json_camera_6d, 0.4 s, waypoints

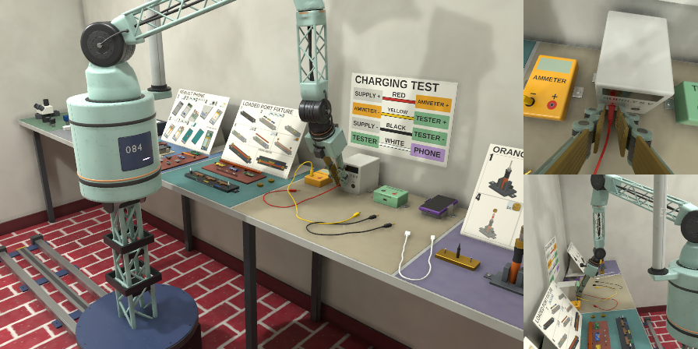R 300 20 1745, 35 70 62, 71 23 -66, 20. Base. Camera 670, -1 -94 -34
{"arm": {"position": [0.300, 0.020, 1.745], "rotation": [0.606, -0.679, 0.413, 0.712, 0.232, -0.663], "gripper": 0.020}, "base": [0.000, 0.000, 0.000]}

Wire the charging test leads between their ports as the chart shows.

{"arm": {"position": [0.272, -0.010, 1.723], "rotation": [0.663, -0.665, 0.343, 0.648, 0.280, -0.709], "gripper": 0.019}, "base": [0.000, 0.000, -0.001]}
